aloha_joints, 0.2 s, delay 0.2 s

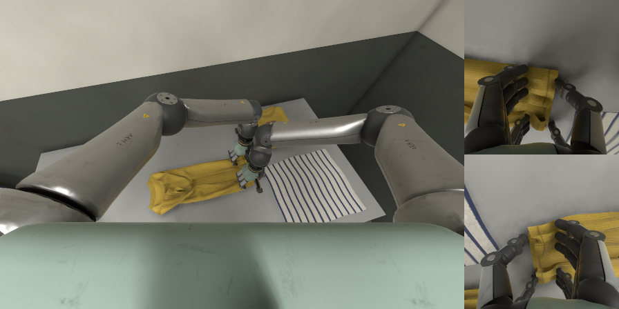R joints 70 26 -107 103 -64 -22 59, 398 -80 820, -1 7 -100, -26 96 7, 44, tips 0 -32 145, 23 30 147, 0 30 146, -23 30 146. L joints 74 -8 -113 56 -69 -2 -98, 515 -44 820, -2 7 -100, 27 -96 -7, 44, tips 0 32 145, 23 -30 147, 0 -30 146, -23 -30 147. Torso joints 840. Base. Head 0 60. Camera 120 -1 1549, 50 0 -87, 0 -100 0
[1.300, -0.141, -1.967, 0.973, -1.196, -0.042, -1.702, 0.35, 0.000, 0.032, 0.145, 0.023, -0.030, 0.147, 0.000, -0.030, 0.146, -0.023, -0.030, 0.147, 1.220, 0.457, -1.875, 1.798, -1.119, -0.379, 1.021, 0.35, 0.000, -0.032, 0.145, 0.023, 0.030, 0.147, 0.000, 0.030, 0.146, -0.023, 0.030, 0.146, 0.840, 0.000, 0.000, 0.000, 0.001, 1.050]

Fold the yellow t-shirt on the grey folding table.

[1.298, -0.128, -1.969, 0.990, -1.194, -0.050, -1.696, 0.03, 0.000, 0.005, 0.136, 0.023, -0.014, 0.143, 0.000, -0.014, 0.143, -0.023, -0.015, 0.143, 1.214, 0.437, -1.876, 1.786, -1.128, -0.383, 1.035, 0.02, 0.000, -0.006, 0.137, 0.023, 0.014, 0.143, 0.000, 0.014, 0.144, -0.023, 0.014, 0.144, 0.839, 0.000, 0.000, 0.000, 0.002, 1.047]
